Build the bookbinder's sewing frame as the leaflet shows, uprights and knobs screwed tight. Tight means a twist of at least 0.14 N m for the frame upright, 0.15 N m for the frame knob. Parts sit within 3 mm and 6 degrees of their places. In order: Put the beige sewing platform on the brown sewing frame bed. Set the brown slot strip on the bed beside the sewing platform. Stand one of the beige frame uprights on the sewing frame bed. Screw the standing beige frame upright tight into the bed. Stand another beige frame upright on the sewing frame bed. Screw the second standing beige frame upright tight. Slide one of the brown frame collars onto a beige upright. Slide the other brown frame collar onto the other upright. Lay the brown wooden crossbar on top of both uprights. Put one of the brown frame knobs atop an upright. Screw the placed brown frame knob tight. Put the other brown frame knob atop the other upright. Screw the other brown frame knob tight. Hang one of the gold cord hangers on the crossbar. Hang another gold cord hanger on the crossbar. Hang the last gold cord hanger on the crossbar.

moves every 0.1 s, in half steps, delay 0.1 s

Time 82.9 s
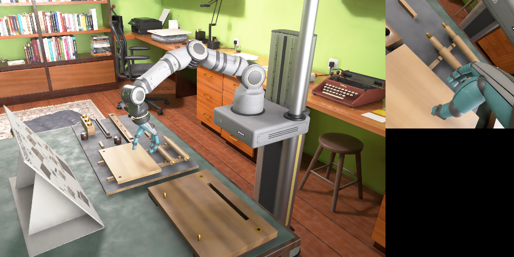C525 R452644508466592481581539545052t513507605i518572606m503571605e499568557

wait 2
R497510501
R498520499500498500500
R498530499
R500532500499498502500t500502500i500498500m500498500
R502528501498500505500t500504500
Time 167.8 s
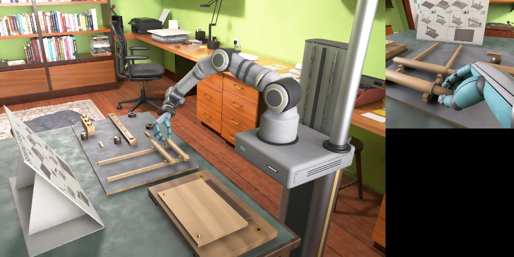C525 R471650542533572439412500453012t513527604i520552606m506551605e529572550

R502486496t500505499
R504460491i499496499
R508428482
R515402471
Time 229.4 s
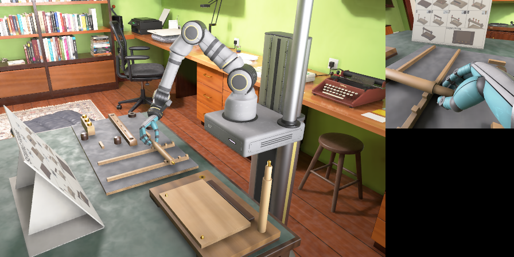C525 R458651535534572440413500451015t513526604i520554605m505553605e500550573

Rt500503500i500495500m500496500
Rt500499500i500499500m500501500
Rt500503499i499498499m500500499
Rt500504499
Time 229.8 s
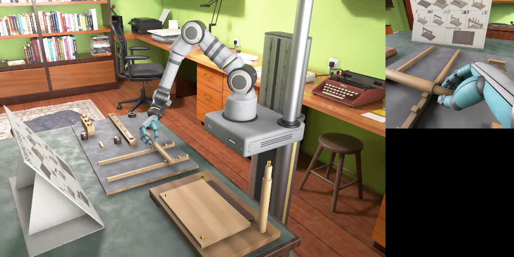C525 R458651535534572440413500451013t513527604i520552605m505552604e500550573

Rt500506499i500497499m500498500
Rt500505499
R498494499m500498500
R501472494i499496499
R501444487m500498499
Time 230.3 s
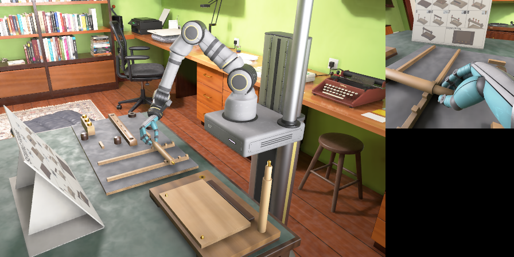C525 R458651535534572440413500451012t513528604i520552605m505551605e500550573

R508412477
R515392465
R523384453
R529388445
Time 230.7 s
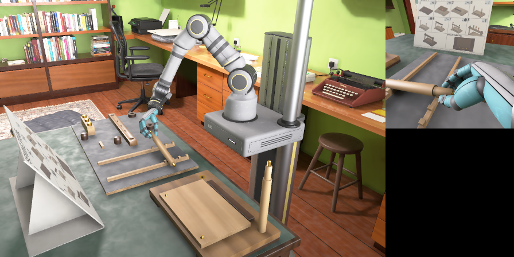C525 R459638532534572440413500451011t512528604i520552605m505550604e510539568

R530402446
R528420451t502505499
R520446465
hold
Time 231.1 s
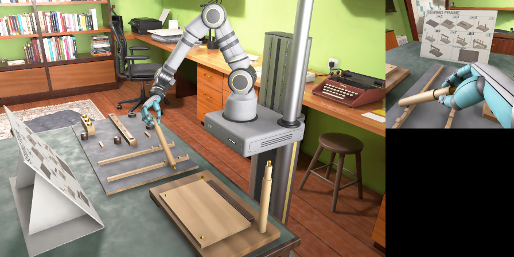C525 R463623523534573440413500451010t512528604i520552605m505550604e522532562

hold
hold
hold
R504476491t501506498i500496499m500498499
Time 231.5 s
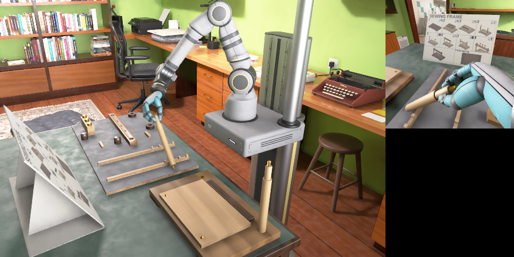C525 R464620522534572440413500451010t513528604i520552605m505550604e523531561

R509452480500496500500t502511496i499493498m500496498
R516420463505478504500t502515495i499491498m500494498
R522404451509456508500i498491497
R526402435515428515500
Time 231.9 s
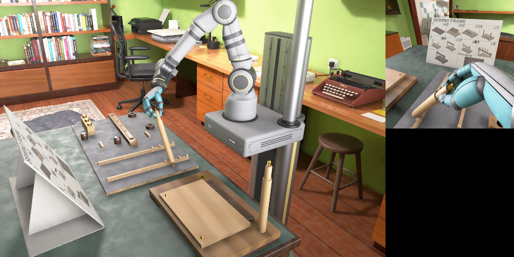C525 R466611518538574444418500443008t513530604i520552606m505549604e529529559

R534410423519408521500
R541424417519394526500
R545436417516390529500
R551448420510388531500
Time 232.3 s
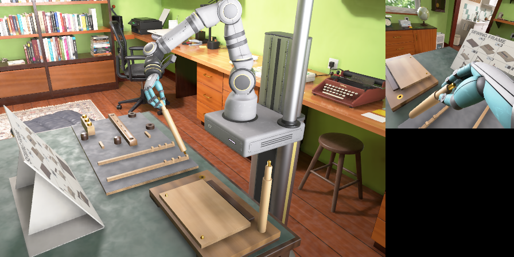C525 R473599507549584475456499410008t513530604i520552606m505549604e529529556

R554458423505388533500
R559464425498386534500
R562468429494386533500
R566472430488386532500
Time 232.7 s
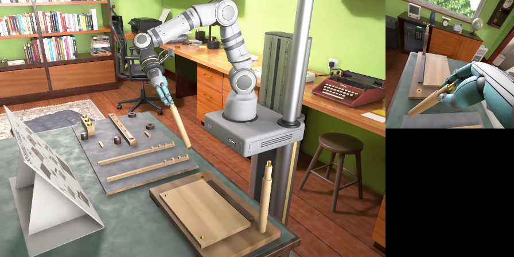C525 R481593496538592504515498401008t513530604i520552605m505549604e524530552

R568476434484388530500
R574480436479388528500
R578484438476388524500
R583490436472388518500
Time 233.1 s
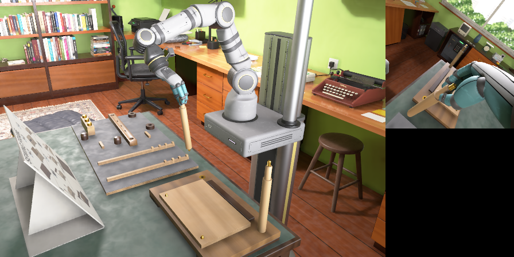C525 R490590487520597513563497423008t513530604i520552605m505549604e522532548

R584500432471390516500
R577524435472402509500
R562546444475418507500
R540560463483446504500
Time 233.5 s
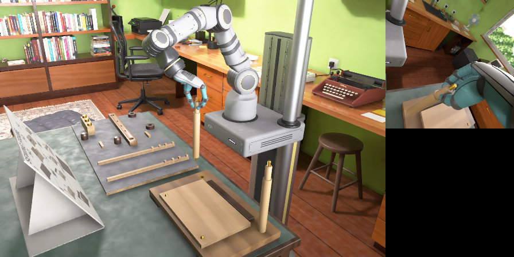C525 R502591477506600505595496470008t513530604i520552605m505549604e519534543

R520560480490470502500
R508544492496488500500
R503526499
hold
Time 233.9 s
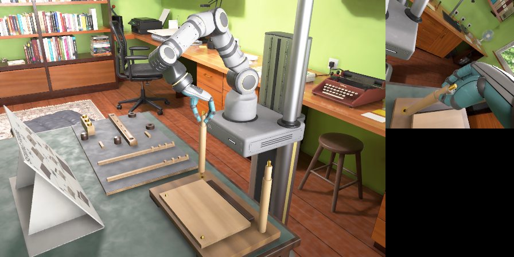C525 R506600473505600501599495488008t513530604i520552605m505549604e515537538

R499504502
hold
hold
hold
hold
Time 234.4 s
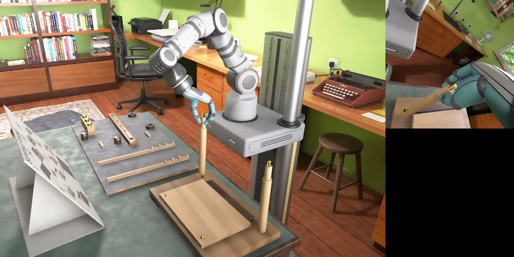C525 R506601473505600500599495488008t513530604i520552605m505549604e515537538

hold
hold
R498498504
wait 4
R497498501502500501500t502513495m499494497
R497500501503500499500
R497500501505500498500
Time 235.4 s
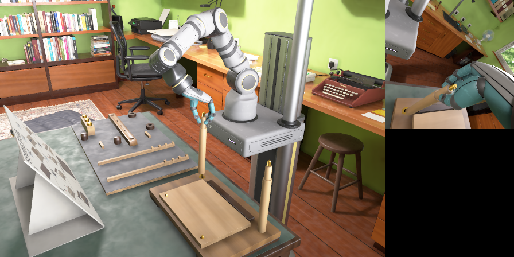C525 R506601473505600501599496488008t513530604i520552605m505549604e515537538

R497500501506500496500
R497500501
R497500501503500497500
hold
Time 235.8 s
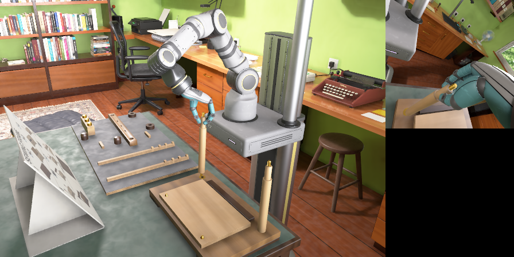C525 R505601473506600503599494488007t513530604i520552605m504548604e514538537

hold
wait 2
R499500502501500498500
hold
hold
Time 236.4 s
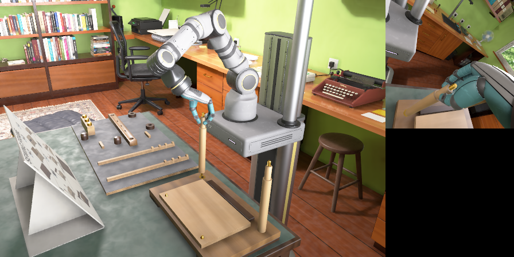C525 R505601473507600504599494488007t513530604i520552605m504548604e514538537

R500502500i499490497
R500506500
R500508500
R499508502
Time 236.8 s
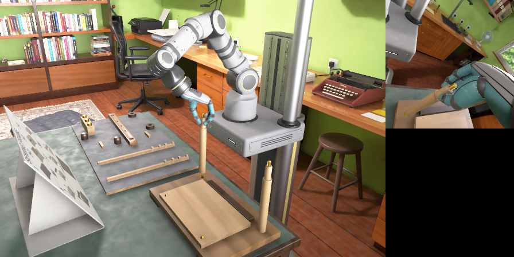C525 R506602473507600504599493488007t513530604i521552606m504548604e513539537

R499510502
R499510502t501512496i497489496m501497499
R497512501
R497510501
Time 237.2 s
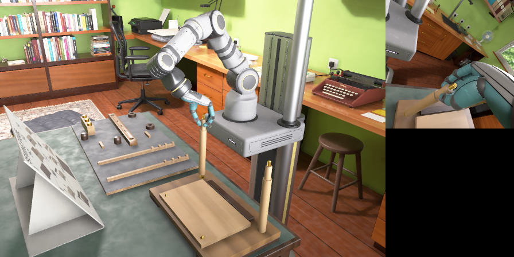C525 R506604473507600504599493488007t513530604i521552606m505548604e513539537

R497508501
hold
R499502502
hold
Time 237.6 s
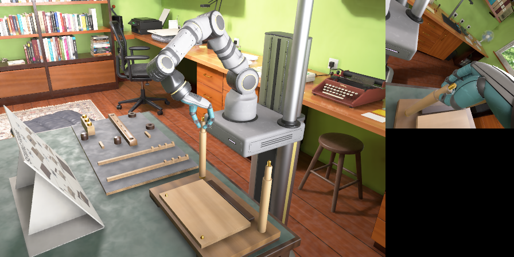C525 R505605473507600504599493488007t513530604i521552606m505547604e513539537

hold
hold
hold
Re510496493
Re523492482
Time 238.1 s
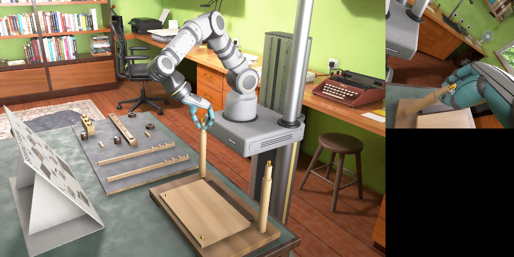C525 R505605473507600504599493488007t513530604i521552606m505548604e513539537

Re536488472
Re542488468
Re543490467
Re542494468
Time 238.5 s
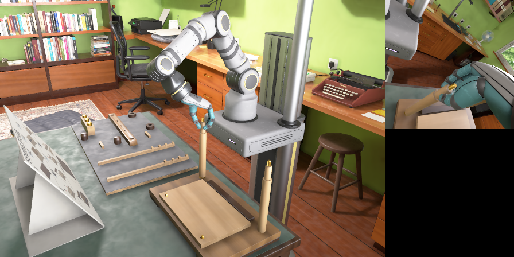C525 R506605473508600504599493488007t513530604i521552606m505548604e518538532

Re540496468
Re540498468
Re539500465
Re539502465
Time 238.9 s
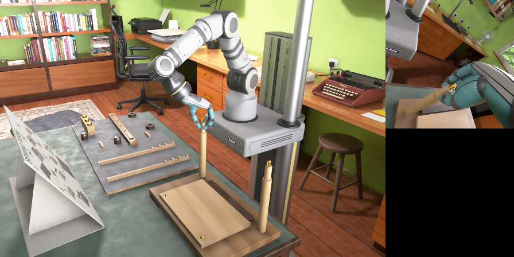C525 R506605473508600504599493488007t513530604i521552606m505548604e525537527

Re539506465
Re540508463
R498498504e541512461
R498498504500522500500e536500483
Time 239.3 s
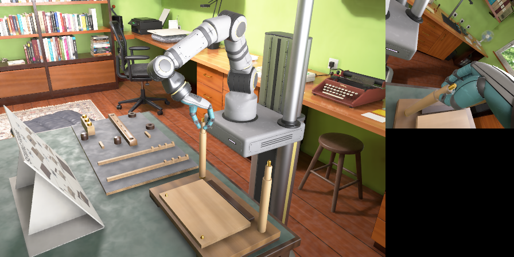C525 R506605473508600504599493488007t513530604i521552606m505548604e529538523

R498498505500564500500
R499498508500606500500
R499498508500634500500
R500500509500644500500
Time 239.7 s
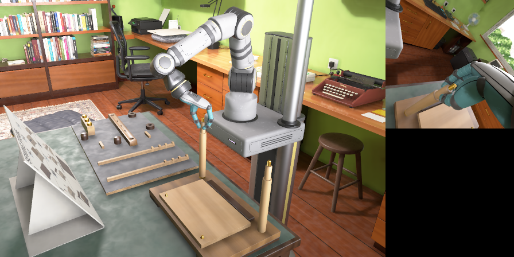C525 R505605473508600501585494448007t512530604i520551605m505548604e536533528

R501500507498648499500t503513495
R503500508498648499500
R506500507501646498500
R506500507500638500500
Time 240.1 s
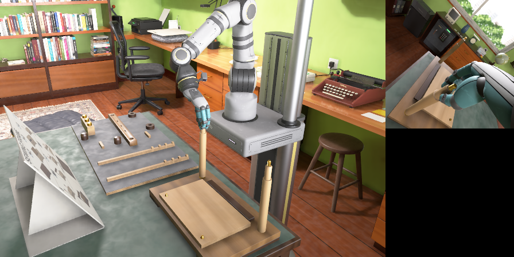C525 R505605474506600496524495403007t512530604i520551605m505549604e541526552

R507498503497622501500
R506498501495608502500t504512496m500495498
R507496499495598502500
R505496498495592502500
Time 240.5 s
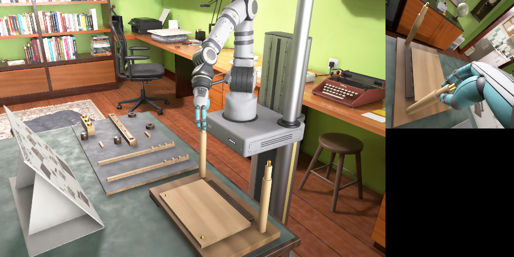C525 R506606474503600494469495405007t512531603i521552606m505549604e545527564

R506496496497590501500
R506498496499592502500
R504498495499602502500
R502500495501616503500
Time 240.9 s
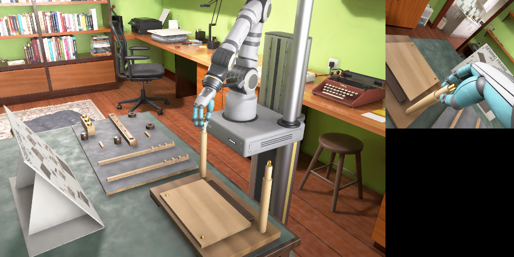C525 R507605474499600493424494436007t512530604i520551605m505549604e561528559

R502500495501620503500t505512496i497489496e522506425
R501500494500616504500
R499496493498608504500e483506420
R499494493496612505500e526528396
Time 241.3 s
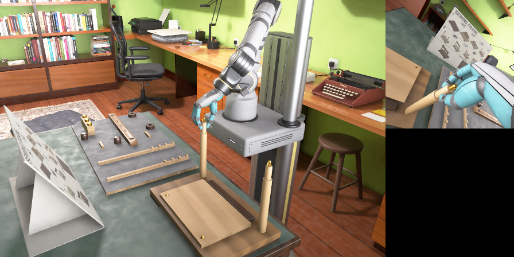C525 R507606474494600496401494492008t513530604i520551605m505548604e563528547

R497496492497624503500
R500500491499638502500
R501506492501644498500i499490496m500497498
R501506492502614496500t502506498i500496498m500498499
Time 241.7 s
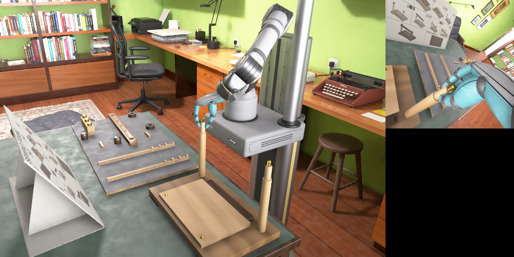C525 R507605474490599499413492548008t513529604i519551605m505548604e570534533

R501506494t500499500i500501500m499500500
R500504496501498498500t500498500m500501500e492498499
R500504500499434497500t500497500i499501500m500501500
R499504502499386497500t500497500i499501500m501502500
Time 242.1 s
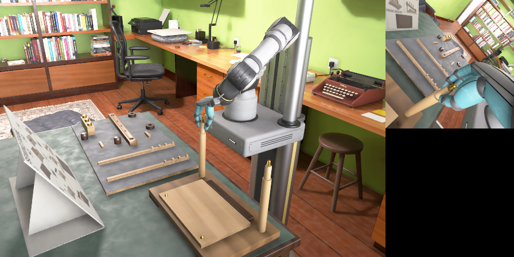C525 R507605473491600502430492571012t512528604i520554606m505551605e571542521

R498504504500360496500t500496500i499503500m500503500
R499508502502358496500t500493501i500506500m500508500
R501516503504366495500i501504500m500508500e453450626
R503518503503376497500m500505500e481476599
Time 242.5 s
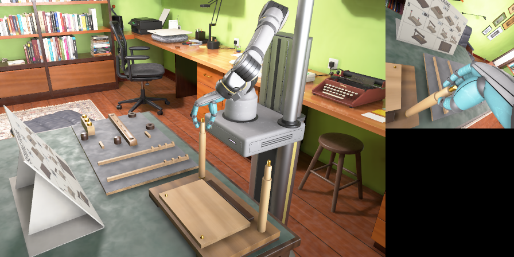C525 R506605474494600496400494507024t512522605i519559606m505558605e564530543

R501516503503378497500e497488582
R499506502501376498500
R495502502500380500500
R493502501500390500500
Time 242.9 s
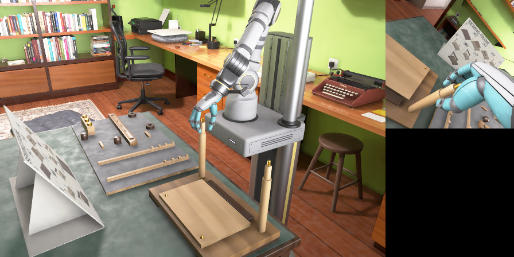C525 R507608474499600496417497444027t512520605i520559606m505559605e562528555

R492504503499402502500
R490506502499408502500
R490506502502410501500
R493506501502410501500
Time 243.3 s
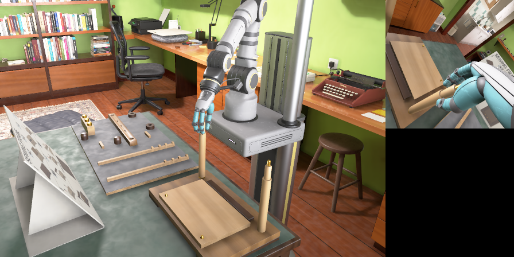C525 R507608474501600496455497411027t512520605i520559606m505559605e550526561

R494506499502406501500
R495506498500390500500
R495504498499370502500
R493502495497356501500
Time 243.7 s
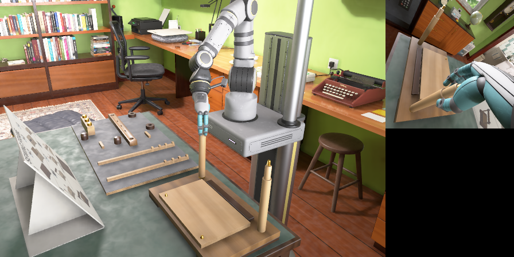C525 R506610474503600499508499400027t512520605i520559606m505559605e543526554

R495502496497350501500
R495504496497348501500
R496508498500348500500
R498510499500346500500
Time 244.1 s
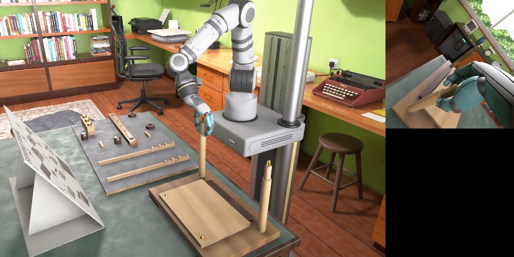C525 R506610473502600500570499429027t512520605i520559606m505559605e538529539

R500510500500346500500
R499508502500348500500
R499506502500356500500t501505500i500496500m500498501
R499506502500392500500t501507500i500493500m500496501
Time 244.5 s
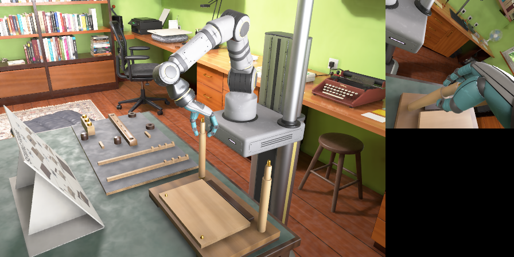C525 R506612473500600501599499512025t512521605i520558606m505559605e531539520

R499506502500432500500m500496500
Rt500502500m500494500
Rt500506498i500497499m500498499
Rt501512496i499494498m500497498
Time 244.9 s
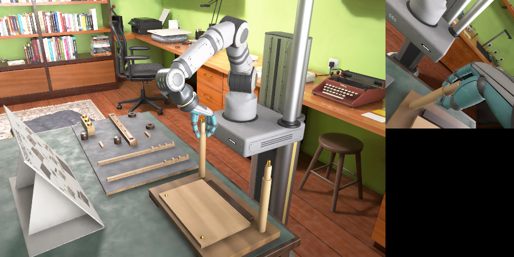C525 R506612473500600501591499540017t513524605i520554606m505554605e530542517

Rt501516495i499492497m500496498
Rt502516495m500496498
Rt502516494i498491497m500496498
R502500501498506499500t502517494
R501500503497544501500e507488514
R501500503499588502500
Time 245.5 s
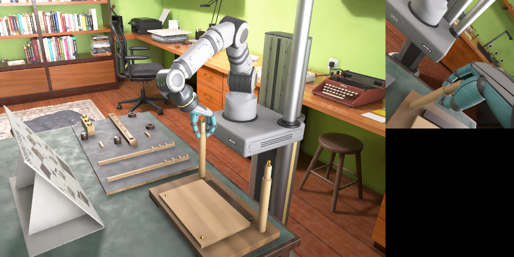C525 R506613473500600501592499539015t512526604i520554605m505552604e530541517

R501500503499628502500
R499498502500646500500
R499498502498654499500
R501498503498656499500
